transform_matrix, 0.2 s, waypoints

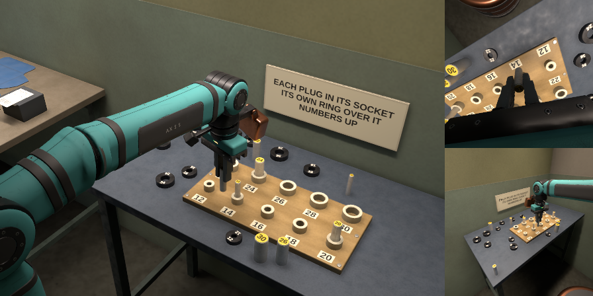R 578 -70 121, 0 1 -100, 30 95 1, 16. Camera -194 -516 830, 71 41 -58, 50 -86 0
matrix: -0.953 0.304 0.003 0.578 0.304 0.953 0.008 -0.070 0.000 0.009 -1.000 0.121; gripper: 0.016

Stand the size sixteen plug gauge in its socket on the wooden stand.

matrix: -0.949 0.315 0.001 0.602 0.315 0.949 -0.001 -0.131 -0.001 0.000 -1.000 0.107; gripper: 0.011
